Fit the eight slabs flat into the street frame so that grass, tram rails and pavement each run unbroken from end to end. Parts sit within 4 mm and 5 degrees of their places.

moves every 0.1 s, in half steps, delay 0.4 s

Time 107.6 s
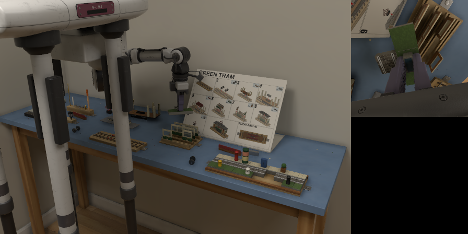C522 R506633608499600500516500401013e428583652

R583500384498524500500e647490448
R583498384498524500500
R582498386500524498500
R582500386500522498500
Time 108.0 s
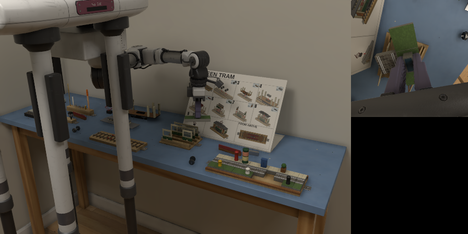C522 R523633586499600501500501400013e460582649

R583500384500524498500e612494407
R585500385498524500500e603494399
R585498385498524498500e591494396
R584502387498522498500e582500388
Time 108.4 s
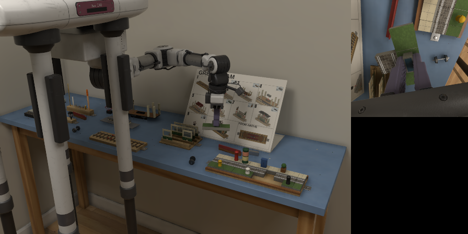C522 R540633563499600500484500401013e489580637

R584506389500522498500e573502383
R579518396500522500500e560506387
R570532407498522498500e547510395
R552552431498518498500
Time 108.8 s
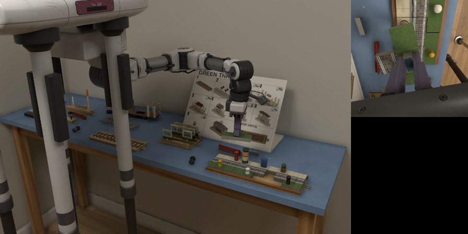C522 R556633540499600500468500405013e510579617

R537568455498512498500
R519582480e506556473
R509582495e499552490
R502554502
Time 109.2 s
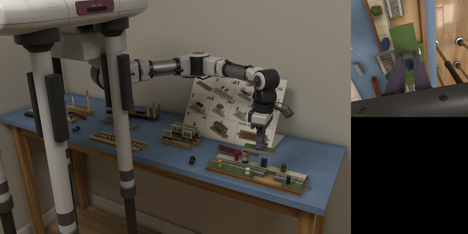C522 R571636518499600500454500411013e522580594

R501520504
hold
hold
hold
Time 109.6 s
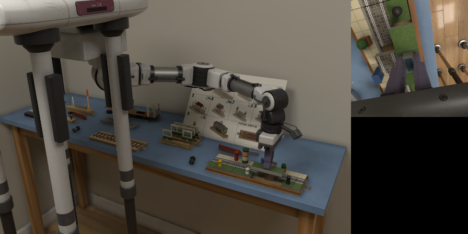C522 R576651512500600500449500414013e524589586

R500502500
R500506500
R500510500
R500512500
R500510500
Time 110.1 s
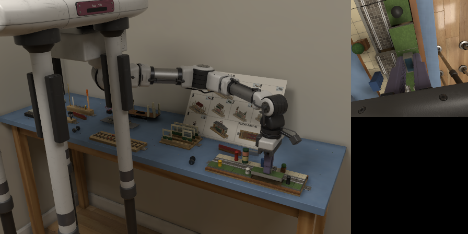C522 R576654512500600500449500414013e524591586

R500510500
R500508500
R500510500
R500510500
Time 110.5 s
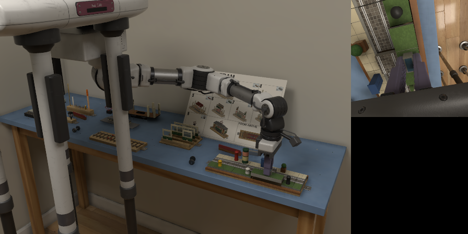C522 R576655512500600500449500414013e524592586

R500510500
R500508500
R500508500
R500508500
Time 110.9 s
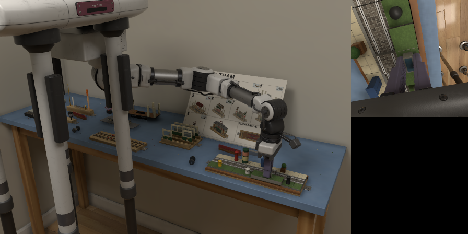C522 R576658512500600500449500414013e524593586

R500506500
hold
hold
R500504500500500500511
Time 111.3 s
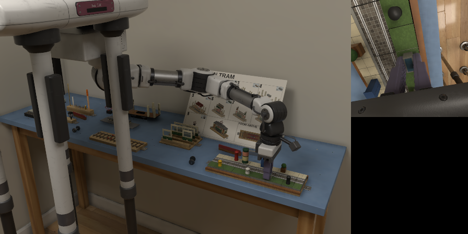C522 R576660512500600500449500414013e524594586

hold
hold
hold
hold
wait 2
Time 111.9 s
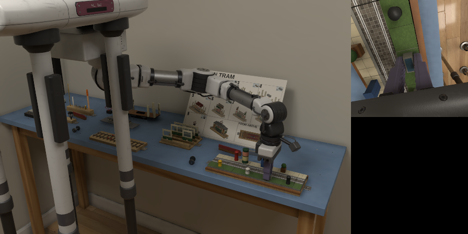C522 R576660512500600500449500414022e524594586

hold
R500470500500502500540
R500438502500502500540
R497412504500500498540
R495408507500500500540
R488406514500500500540
R480410526502500502540e494452527
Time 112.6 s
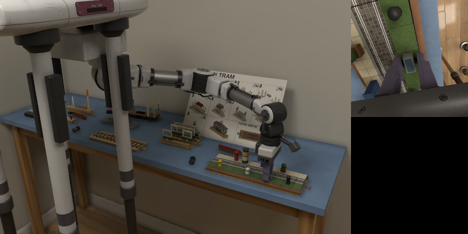C522 R576659512500600500449500414024e524594586

R473420535502500500539
R472434539
R480460528
hold
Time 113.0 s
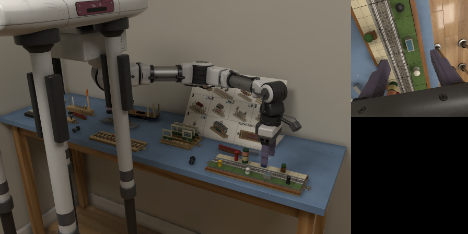C522 R575643513500600499448500414064e524586589

R498500500500500502500
hold
hold
hold
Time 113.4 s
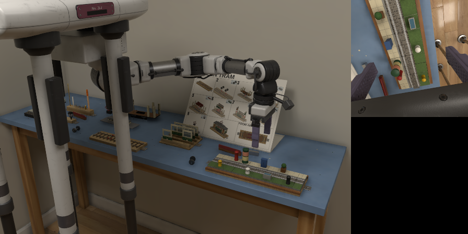C522 R570627520501600500449500414110e521580596

hold
hold
hold
hold
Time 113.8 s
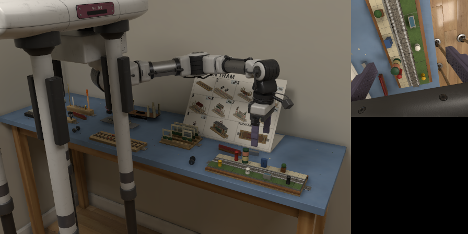C522 R570627520500600500449500414110e521580596

hold
hold
hold
hold
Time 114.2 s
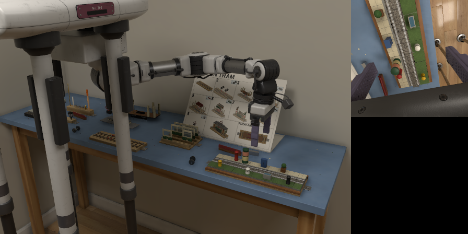C522 R570627520500600500449500414110e521580596

hold
hold
hold
hold
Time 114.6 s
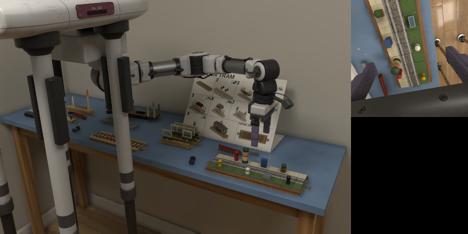C522 R570627520500600500449500414110e521580596

done
